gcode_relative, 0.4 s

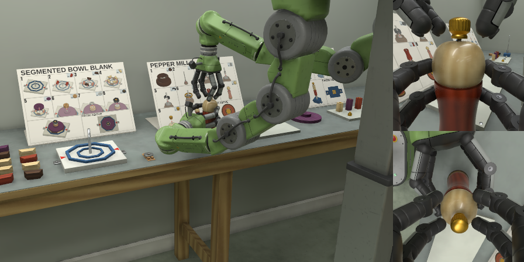R 597 81 193, 1 0 -100, 98 21 1, 32, tips 18 -24 147, 18 24 147, -18 23 147, -18 -23 146. L 601 66 128, 37 -92 14, -93 -38 0, 49, tips 19 32 146, 18 -33 146, -18 -29 146, -18 29 146. Base. Camera -634 949 603, 78 -52 -34, -55 -83 2

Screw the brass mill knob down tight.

T1 G91 G1 X-11.1 Y-9.5 Z-0.3 A0.1 B0.4 C48.8 S31.8
T2 G91 G1 X0.0 Y0.0 Z0.0 A0.0 B0.0 C0.0 S34.0
